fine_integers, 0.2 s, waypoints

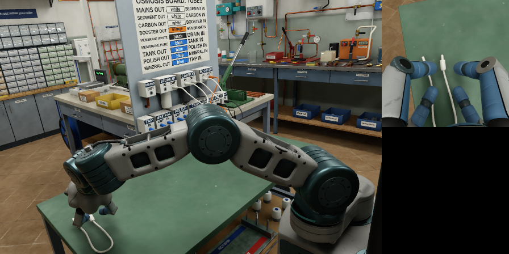R 581 453 82, 61 -19 -77, -73 -52 -45, 45, tips 0 -32 158, 32 0 158, 0 32 158, -32 0 158. Base. Camera -109 712 538, 67 -66 -34, -72 -69 -8
58064,45304,8237,-24074,14493,-9878,4508,0,-3223,15764,3182,0,15781,0,3185,15774,-3209,0,15784,0,0,0

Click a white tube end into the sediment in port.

59373,45182,7144,-24088,14454,-9867,3357,0,-2723,15764,2582,0,15781,0,2585,15774,-2609,0,15783,1,-1,-5
